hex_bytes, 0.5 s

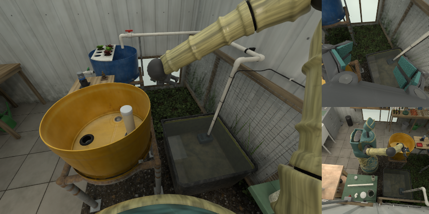R 28 382 670, 18 64 74, 95 9 -31, 112. Base. Head -9 41. Camera 1495, 0 66 75, 100 0 0

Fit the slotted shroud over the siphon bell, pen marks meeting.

80480B7FF800800800000800800444800800
